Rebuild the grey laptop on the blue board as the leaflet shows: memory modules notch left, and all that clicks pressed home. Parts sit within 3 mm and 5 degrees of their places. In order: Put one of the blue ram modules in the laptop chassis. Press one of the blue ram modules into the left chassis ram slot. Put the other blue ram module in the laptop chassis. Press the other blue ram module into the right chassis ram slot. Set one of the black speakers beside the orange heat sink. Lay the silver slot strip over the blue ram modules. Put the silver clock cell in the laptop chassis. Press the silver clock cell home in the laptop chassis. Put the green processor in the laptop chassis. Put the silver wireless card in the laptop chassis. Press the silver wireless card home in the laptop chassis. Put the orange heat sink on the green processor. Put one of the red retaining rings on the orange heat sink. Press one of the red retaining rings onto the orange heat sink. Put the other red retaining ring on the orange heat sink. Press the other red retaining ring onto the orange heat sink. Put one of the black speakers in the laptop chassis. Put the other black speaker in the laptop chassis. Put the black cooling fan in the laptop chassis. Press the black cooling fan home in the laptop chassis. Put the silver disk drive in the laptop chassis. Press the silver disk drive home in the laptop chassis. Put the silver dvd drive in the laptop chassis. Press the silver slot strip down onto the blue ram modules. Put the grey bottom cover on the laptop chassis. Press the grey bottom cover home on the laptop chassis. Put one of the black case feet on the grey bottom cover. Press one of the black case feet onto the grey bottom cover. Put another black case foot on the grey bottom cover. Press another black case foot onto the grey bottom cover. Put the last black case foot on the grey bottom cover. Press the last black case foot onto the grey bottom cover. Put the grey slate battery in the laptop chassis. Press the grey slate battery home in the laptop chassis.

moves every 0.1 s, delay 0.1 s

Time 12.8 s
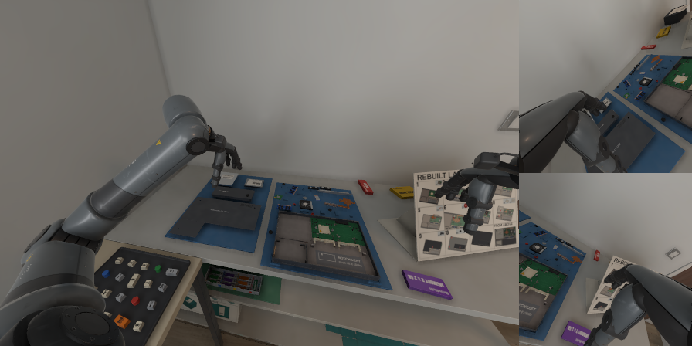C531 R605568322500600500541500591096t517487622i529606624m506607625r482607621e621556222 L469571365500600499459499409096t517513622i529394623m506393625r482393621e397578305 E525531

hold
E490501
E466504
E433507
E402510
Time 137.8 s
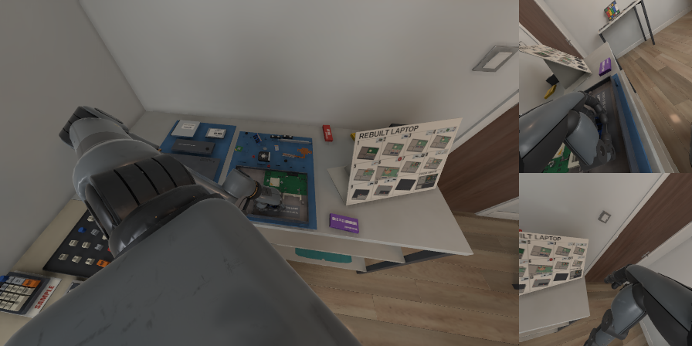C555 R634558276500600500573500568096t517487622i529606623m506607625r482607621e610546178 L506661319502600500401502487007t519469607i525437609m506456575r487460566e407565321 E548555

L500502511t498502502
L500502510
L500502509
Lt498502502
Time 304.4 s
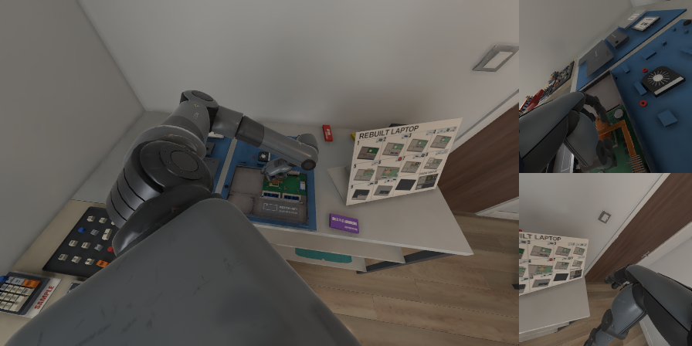C555 R634558276500600500573500568096t517487622i529606623m506607625r482607621e610546178 L510656352504600495600497506016t517477608i526433609m506455563r487458557e455570346 E548555

L501499499506499501500
L501499499
hold
L500500500501500500500
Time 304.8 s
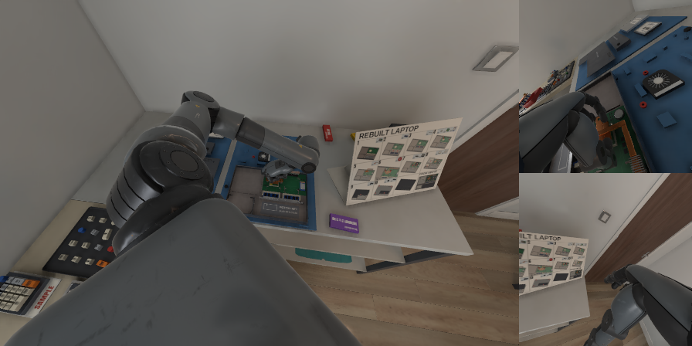C555 R634558276500600500573500568096t517487622i529606623m506607625r482607621e610546178 L511656352503600501600497507016t517477608i526433609m506455563r487458557e456570346 E548555

hold
hold
hold
L500502500
L500505500500500501500
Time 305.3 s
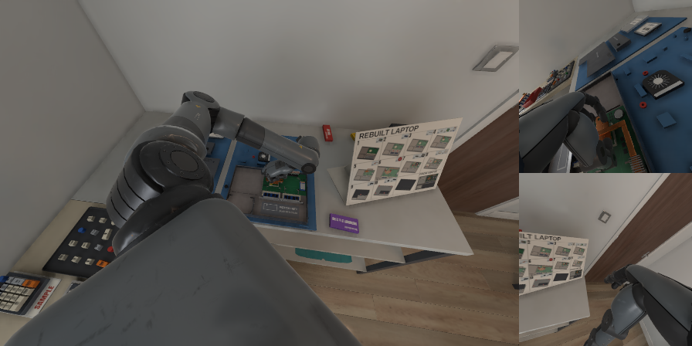C555 R634558276500600500573500568096t517487622i529606623m506607625r482607621e610546178 L511656352503600502600497507016t517477608i526433609m506455563r487458557e456570346 E548555

L500506500
L500505500
L500505500
L500504500
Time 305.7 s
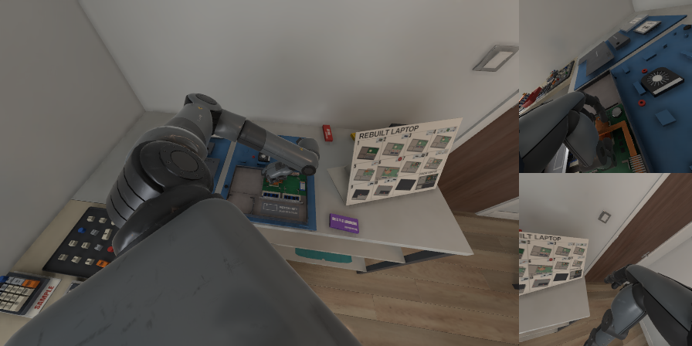C555 R634558276500600500573500568096t517487622i529606623m506607625r482607621e610546178 L511659352502600501600498507016t517476608i526433609m506455563r487458557e457571345 E548555

hold
L500502500t501496498i500506498
Lt500498499i500502499
L501502500t500501500i500499500
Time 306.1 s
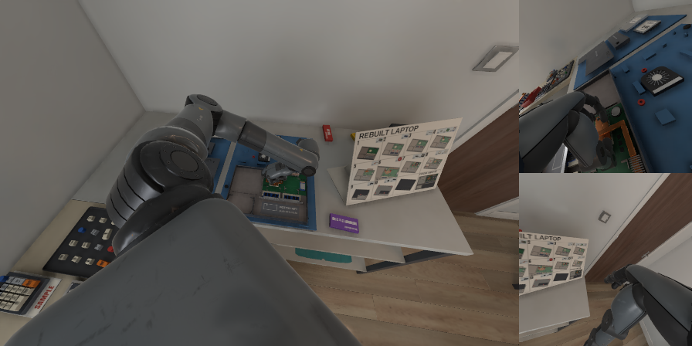C555 R634558276500600500573500568096t517487622i529606623m506607625r482607621e610546178 L511659352502600502600498506016t517476608i526433609m506455563r487458557e457572345 E548555

Lt500502500
Lt500503500i500498500
Lt500503500i500497500
Lt500503500i500496501
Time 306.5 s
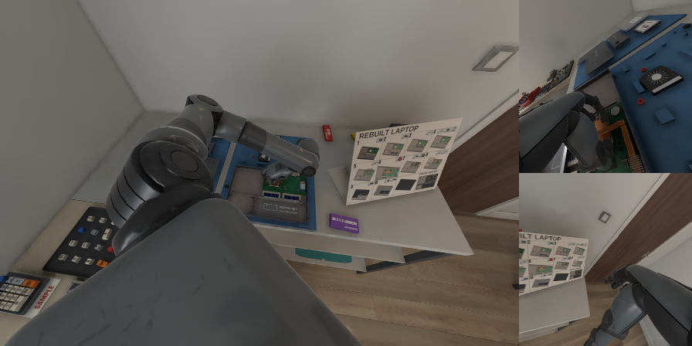C555 R634558276500600500573500568096t517487622i529606623m506607625r482607621e610546178 L511660352502600502600498506019t517479608i526432609m506455563r487458557e458572345 E548555

Li500496501
Lt500501500i500496501
hold
Lt500499500i500497501
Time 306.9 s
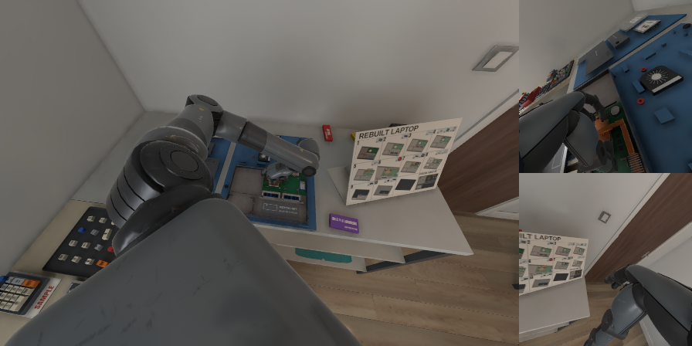C555 R634558276500600500573500568096t517487622i529606623m506607625r482607621e610546178 L511660352502600502600498507023t516481608i526429609m506455563r487458557e458572345 E548555

hold
Lt500501500i500495501m500501502r500501502
Lm500500506r500501505
Li500497501m500500506r500501505
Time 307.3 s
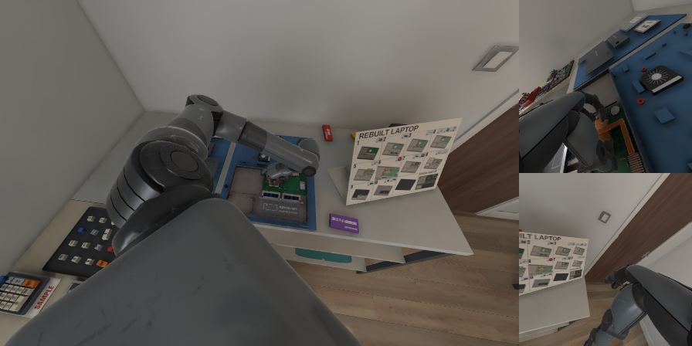C555 R634558276500600500573500568096t517487622i529606623m506607625r482607621e610546178 L511660352502600501600498507024t516481608i526426609m506456564r487458558e458572345 E548555

Lt501500500i500501500m500500506r500501506
Lm500500506r500501505
Li500502499
Lm500500504r500500502
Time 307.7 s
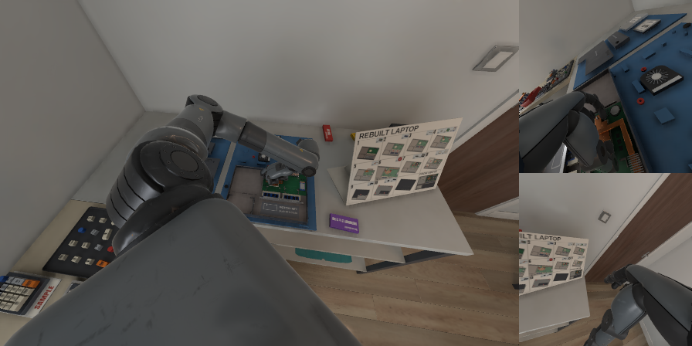C555 R634558276500600500573500568096t517487622i529606623m506607625r482607621e610546178 L511660352502600501600498507024t517481608i527425610m506456572r487460565e458572345 E548555

L500498500r500500501
L500491501r500500501
L498483503500499500500t500498500i500503500e497486504
L492481511500490500500t500495500i500505500e494484504
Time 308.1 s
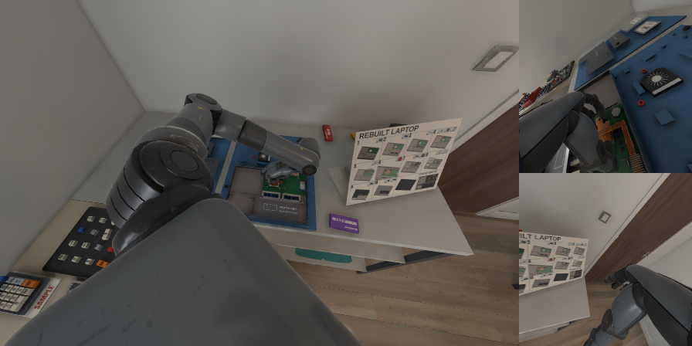C555 R634558276500600500573500568096t517487622i529606623m506607625r482607621e610546178 L511657352502600502600498507024t517481608i526426609m506456575r487460566e457571345 E548555

L487483519499481501500e493486503
L483491526499476501500i500505500e492492501
L482497530499473501500i500505500e494496500
L481500530499472501500t500499500
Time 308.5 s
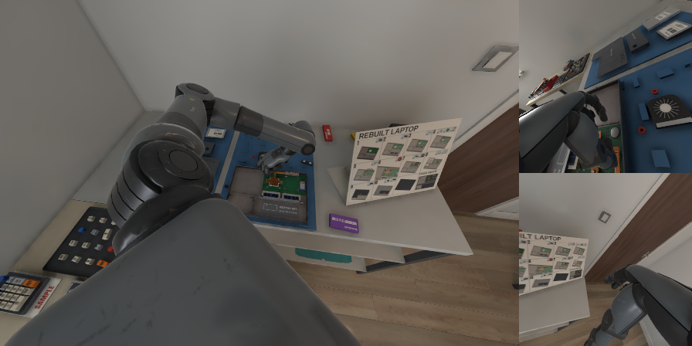C555 R634559276500600500573500568096t517487622i529606623m506607625r482607621e610546178 L505652361500600501593499536016t517476608i526432609m506456575r487460567e454566347 E548555

L482500529499472501500t500498500
L482500529499473501500t500497500
L481500530499473501500t500500499i500502499
L481500529499473501500t500498499i500504499m500500498r500500498
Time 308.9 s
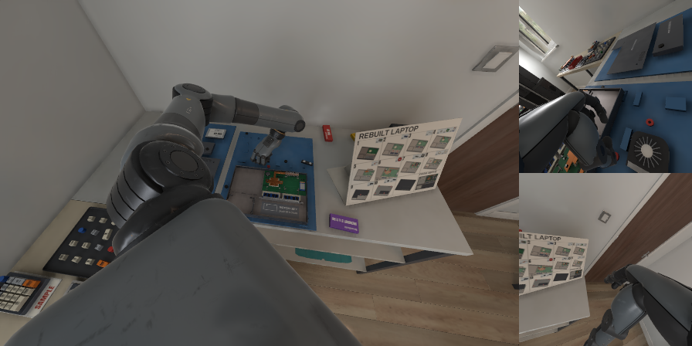C555 R634559276500600500573500568096t517487622i529606623m506607625r482607621e610546178 L497652375499600499570502571012t518474608i526435609m506456575r487460567e452566347 E548555

L482502529499473501500t500501500i500500501m500500499r500500501
L484509525499477501500t500497499i500502499r500500499
L488515519500482501500t500499501i500498501m500500501r500500501
L493517511500490501500t500499500
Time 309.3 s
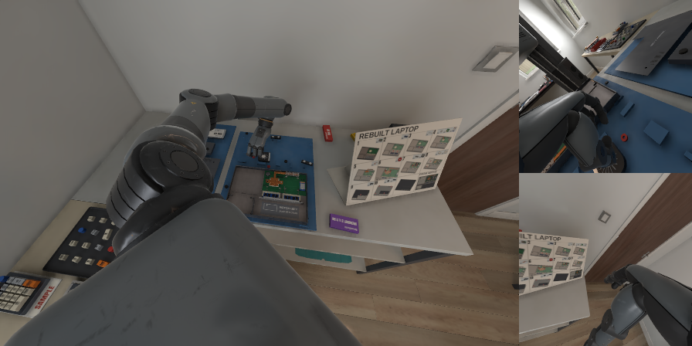C555 R634559276500600500573500568096t517487622i529606623m506607625r482607621e610546177 L489654386498600496539504592010t518473607i525437608m506456574r487460566e456569346 E548555

L497515504i500498501
L500508501501500500500
L500502500
hold
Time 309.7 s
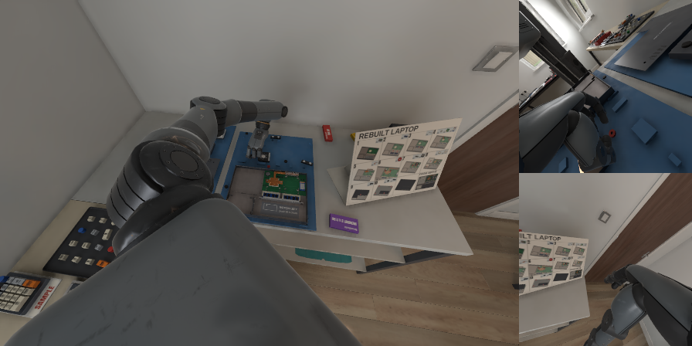C555 R634559276500600500573500568096t517487622i529606623m506607625r482607621e610546177 L488660388498600496533504594011t518472607i526435609m506456575r487460567e461573345 E548555

hold
hold
hold
L499504499
L499508499
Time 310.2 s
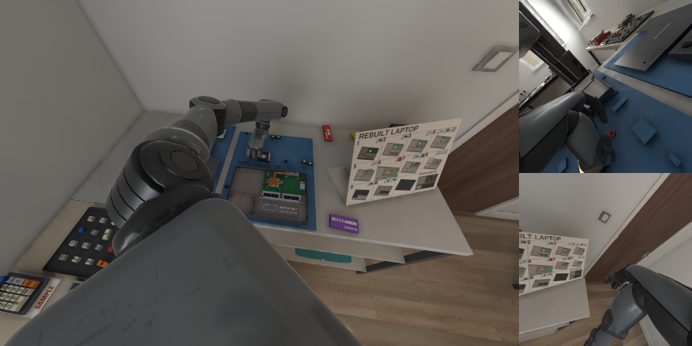C555 R634559276500600500573500568096t517487622i529606623m506607625r482607621e610546178 L488660388498600497533504594011t518472607i526435609m506456575r487460567e461573345 E548555

L499510499
L500509499
L500508499
L500506500
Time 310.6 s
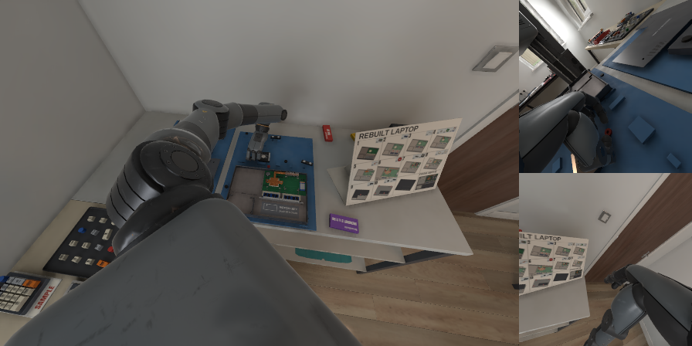C555 R634559276500600500573500568096t517487622i529606623m506607625r482607621e610546178 L488663387498600497533504594011t518472607i526435609m506456575r487460567e463575345 E548555

L500504500
L500502500
L500502500500500499500
Lt500500501
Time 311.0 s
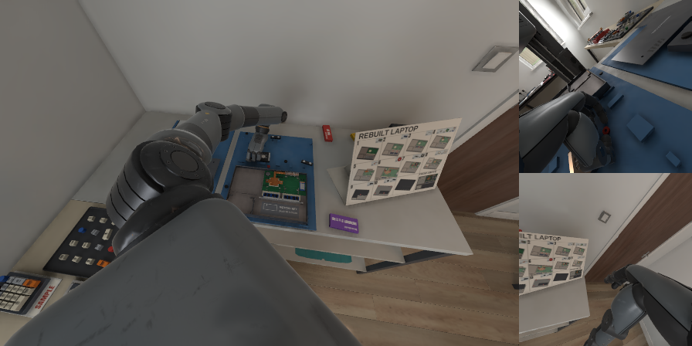C555 R634559276500600500573500568096t517487622i529606623m506607625r482607621e610546178 L487665388498600497533504594010t518472607i526435609m506456575r487460567e464576345 E548555

hold
Lt500498501i500503500
Lt500496501i500505500
hold
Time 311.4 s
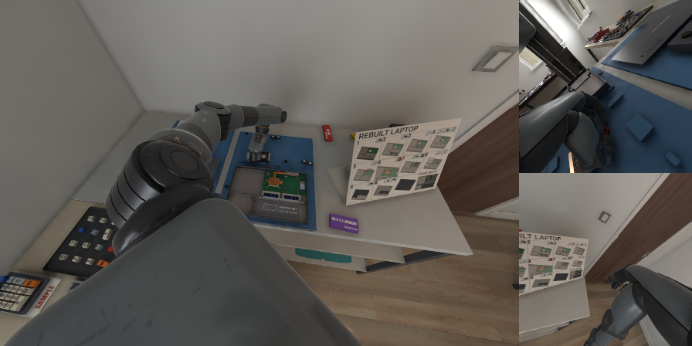C555 R634559276500600500573500568096t517487622i529606623m506607625r482607621e610546178 L487665388498600497533503594010t518472607i526435609m506456575r487460567e463576345 E548555

Li500505500
Li500505500
Li500505500
Lt500502500i500505500
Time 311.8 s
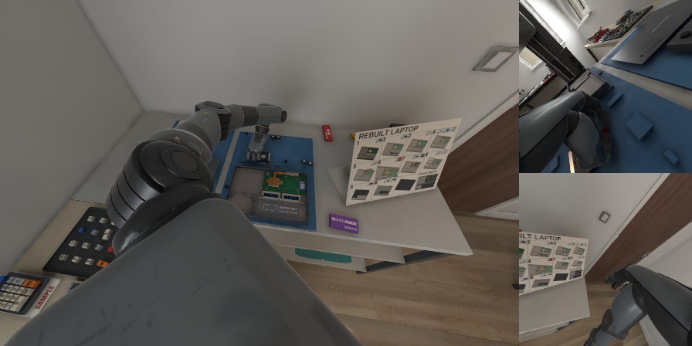C555 R634559276500600500573500568096t517487622i529606623m506607625r482607621e610546178 L488665388498600498533503594004t518469607i525442609m506456575r487460567e463576344 E548555

Li500505500
Li500505500
Lt500498500i500501499
Lt500494499i500502498m500500497r500500497
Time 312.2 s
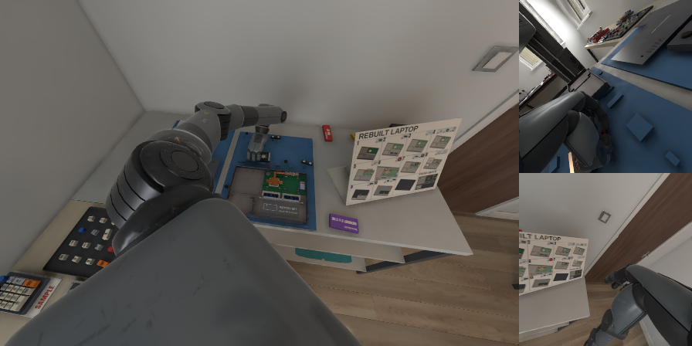C555 R634559276500600500573500568096t517487622i529606623m506607625r482607621e610546178 L487665388498600497533503594003t517471607i524447609m506456575r487460567e463576345 E548555

hold
Li500502499m500500497r500500497
Lt501497500m500500497r500500497
Li500502500m500500497r500500497
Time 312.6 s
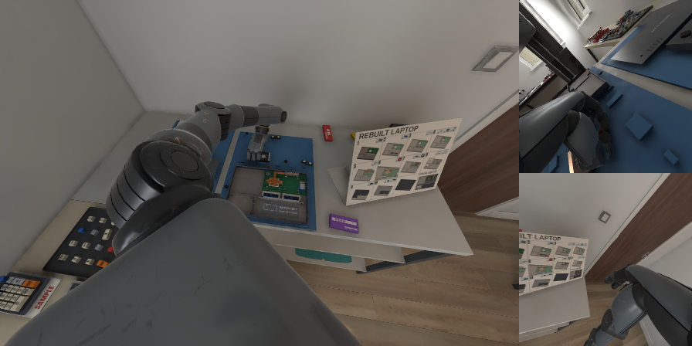C555 R634559276500600500573500568096t517487622i529606623m506607625r482607621e610546177 L487665388498600497533503594000t517467606i524449607m506456572r487460564e463576344 E548555

Lt500497500m500500497r500500497
Li500502500m500500497r500500497
Lt500497500m500500497r500499498
Li500502500m500500497r500499498
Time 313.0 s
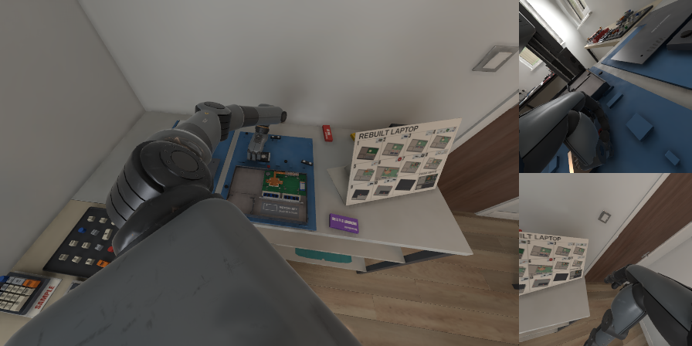C555 R634559276500600500573500568096t517487622i529606623m506607625r482607621e610546178 L487665388498600497533503594000t518465606i524451607m506456568r487460560e463576344 E548555

hold
Lt500499500i500498500m500500501r500500501
Lt500502501i501491501m500500506r500501505
Lt500504501i501487501m500501508r500502507
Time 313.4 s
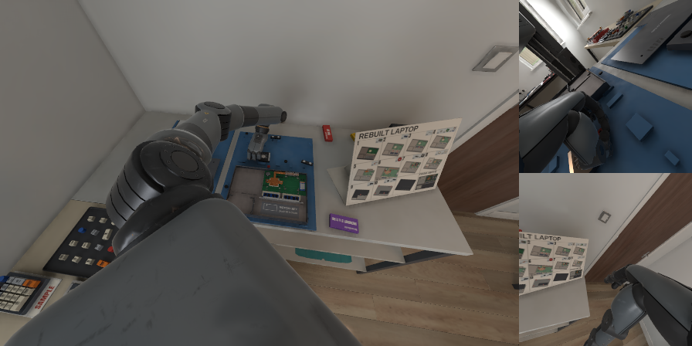C555 R634559276500600500573500568096t517487622i529606623m506607625r482607621e610546178 L487665388498600497533503594000t518464606i524452607m506456566r487459559e463576344 E548555

Lt500505501m500500507r500500506
Lt500506502i501492501m500500504r500500504
Lt499505502i500495501
L500501500t499505502i500496501
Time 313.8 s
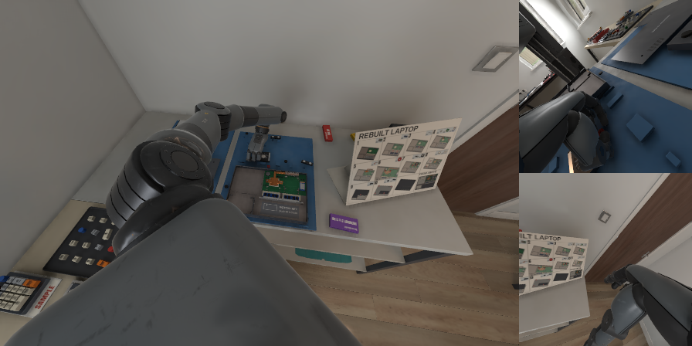C555 R634559276500600500573500568096t517487622i529606623m506607625r482607621e610546178 L487665388498600497533503594002t518467606i525440608m506456574r487460566e463576344 E548555

Lt499508502i500494501
L500499500t499509502i500494501
L500497500
L500495501t500506501i500499500
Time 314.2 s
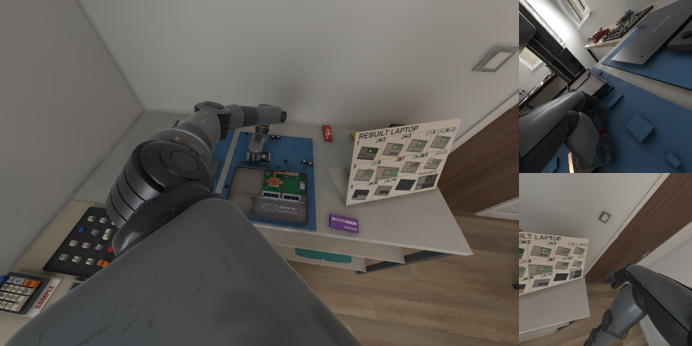C555 R634559276500600500573500568096t517487622i529606623m506607625r482607621e610546178 L487665387498600497533503594011t517472607i526434609m506456575r487460567e463576345 E548555

L500492500t500500501i500502500
L501490499t501497500i500503500
L500491499t501496499
L499494500t500497499
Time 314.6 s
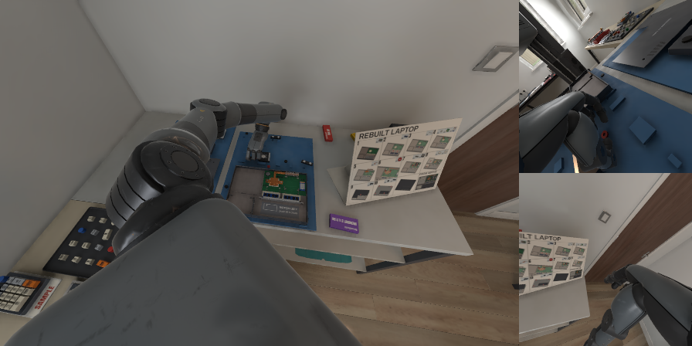C555 R634559276500600500573500568096t517487622i529606623m506607625r482607621e610546178 L488662387498600497533503594015t517476609i526434609m506456575r487460567e460574345 E548555

Lt500498499
hold
hold
hold
L500492500e497492503
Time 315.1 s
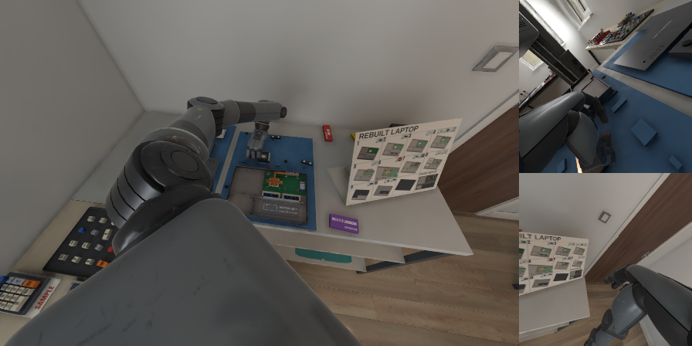C555 R634559276500600500573500568096t517487622i529606623m506607625r482607621e610546177 L487660387498600497533503594010t517472607i526435609m506456575r487460567e459573345 E548555

L501483500500498500500
L502480500500491500500
L502482498500482500500
L503489498500476500500
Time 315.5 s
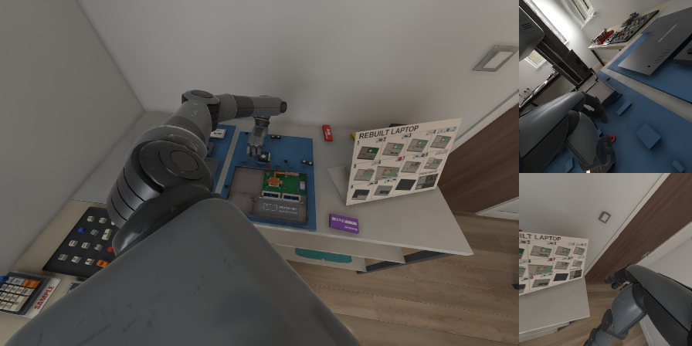C555 R634558276500600500573500568096t517487622i529606623m506607625r482607621e610546178 L488654387498600497528503596010t517472607i526435609m506456575r487460567e456569346 E548555

L505498499499475500500
L505509499499477500500
L504517499500481500500
L502518499500489500500
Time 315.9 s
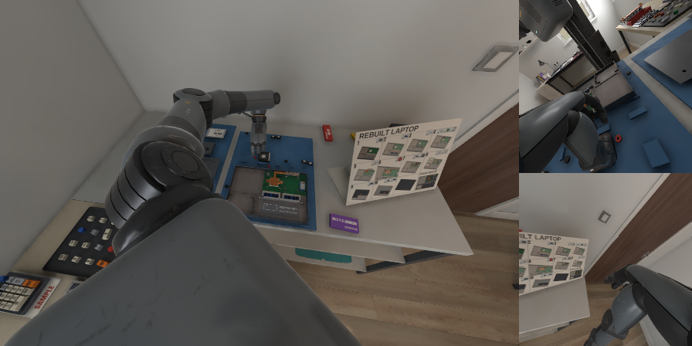C555 R634558276500600500573500568096t517487622i529606623m506607625r482607621e610546178 L490653387499600496492504600010t517472607i526435609m506456575r487460567e453568346 E548555

L500514500500496499500
L500508500
hold
hold
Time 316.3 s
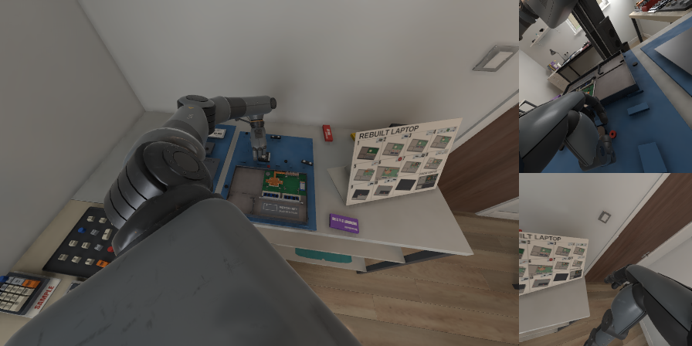C555 R634558276500600500573500568096t517487622i529606623m506607625r482607621e610546178 L490659387500600496481504598010t517472607i526435609m506456575r487460567e454572345 E548555

hold
hold
L500504500
L500508500
L501509500
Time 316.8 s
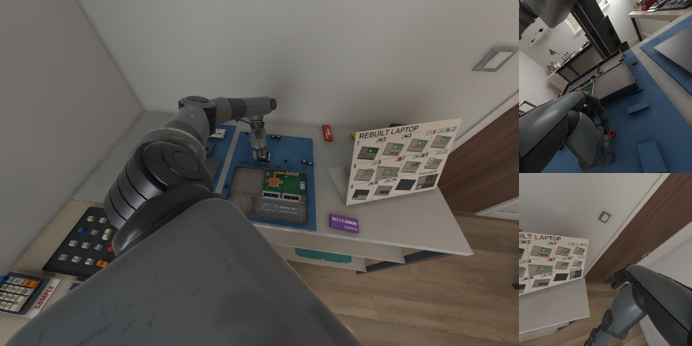C555 R634558276500600500573500568096t517487622i529606623m506607625r482607621e610546178 L490660387500600496482504598010t517472607i526435609m506456575r487460567e455572345 E548555

L500508500
L500508500
L500507500
L500504500
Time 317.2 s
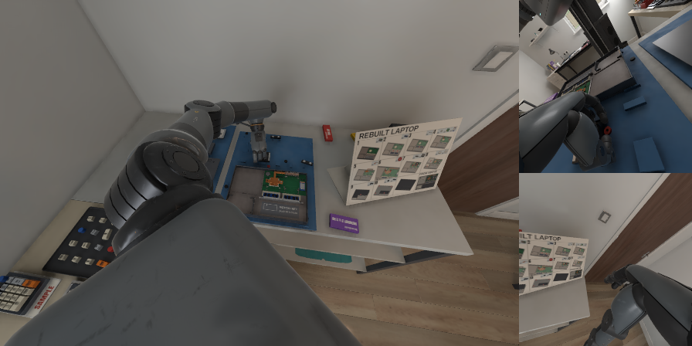C555 R634558276500600500573500568096t517487622i529606623m506607625r482607621e610546178 L490664387500600496482504598010t517472607i526435609m506456575r487460567e457575344 E548555

hold
hold
Lt500499501i500503500
Lt500497501i500505500
hold
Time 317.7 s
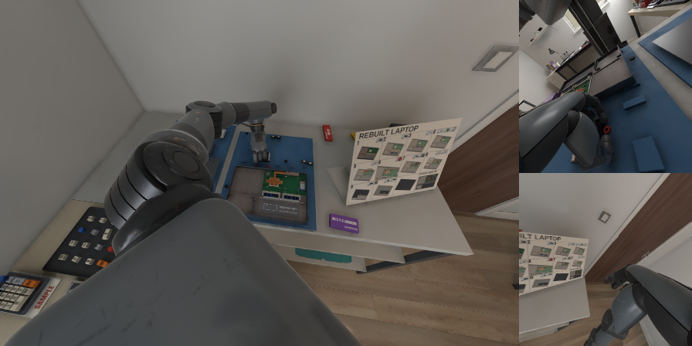C555 R634558276500600500573500568096t517487622i529606623m506607625r482607621e610546178 L491664387500600497482503598009t518472607i526436609m506456575r487460567e458575344 E548555

Lt500497500i500505500
Lt500497500i500505500
Li500505500
Lt500497501i500505500
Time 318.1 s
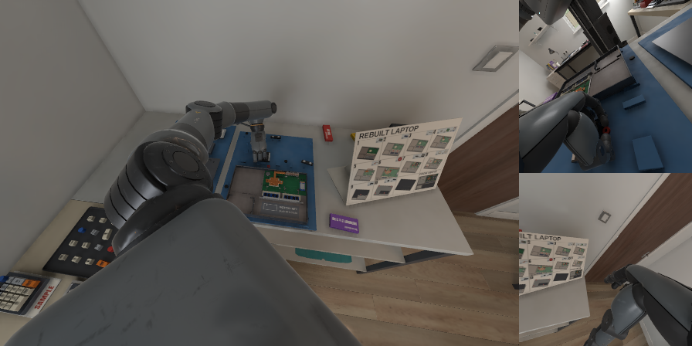C555 R634558276500600500573500568096t517487622i529606623m506607625r482607621e610546178 L490664387500600497482503598004t517469607i525442609m506456575r487460567e458575344 E548555

Lt500497500i500505499
Lt500500499i500502499
Lt501497498i500503497m500500497r500500497
hold
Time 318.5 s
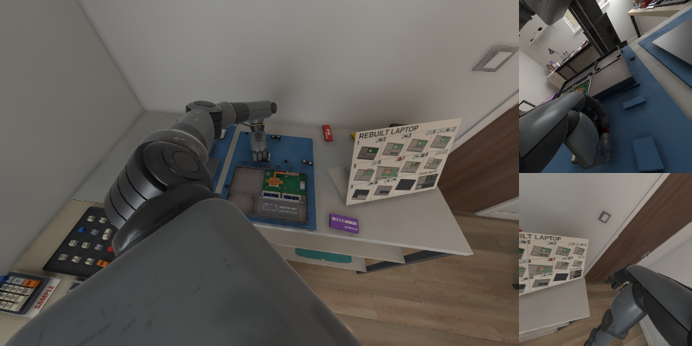C555 R634558276500600500573500568096t517487622i529606623m506607625r482607621e610546178 L490664387500600497482503598002t517469607i525445609m506456575r487460567e458575344 E548555

Lt501495499i500504498m500500497r500500497
Lt500496500m500500497r500500497
hold
Lm500500497r500500497
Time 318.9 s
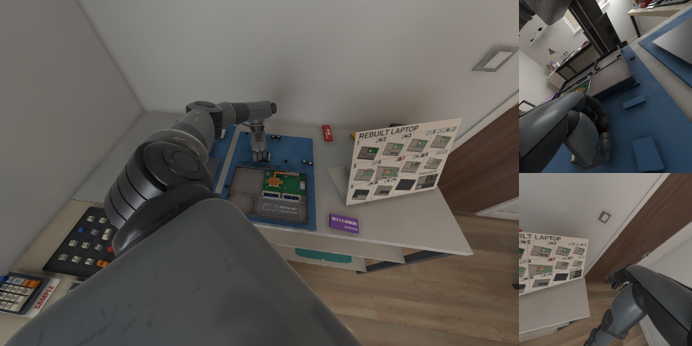C555 R634558276500600500573500568096t517487622i529606623m506607625r482607621e610546178 L490665387500600497482503598001t517468607i525445609m506456571r487460563e458575344 E548555

L500500500
L500492500m500500497r500499497
L500483498500499500500t501498499m500500497e486486504
L502475493500494500500t501499500i500503499m500499498
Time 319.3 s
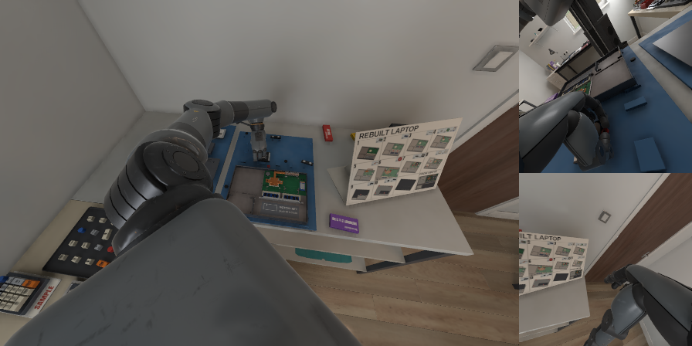C555 R634559276500600500573500568096t517487622i529606623m506607625r482607621e610546177 L490662387500600496482503598001t517467607i525444609m506456567r487459560e457574344 E548555

L505473485500488499500m500500501r500499501
L508482475499481499500
L510493468499474500500i500503498r500500502
L512499465499471500500
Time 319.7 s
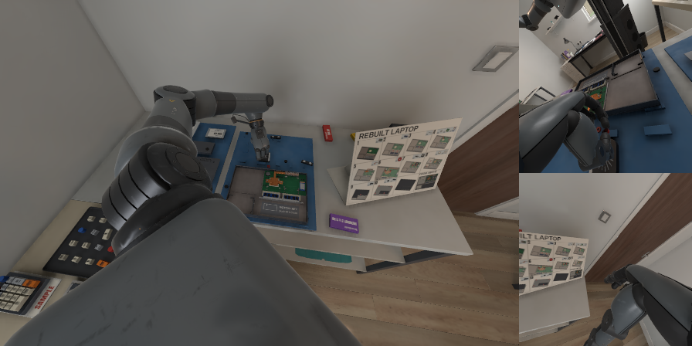C555 R634559276500600500573500568096t517487622i529606623m506607625r482607621e610546178 L494654379501600497460503592001t517468607i525445610m506456568r487458560e443565344 E548555

L512499465499471499500t501497499
L512499465499471499500t501496499i500505498m500500499r500500499e475474491
L512500465499471499500t501495499i500505497
L513500465499471499500m500499498r500499498
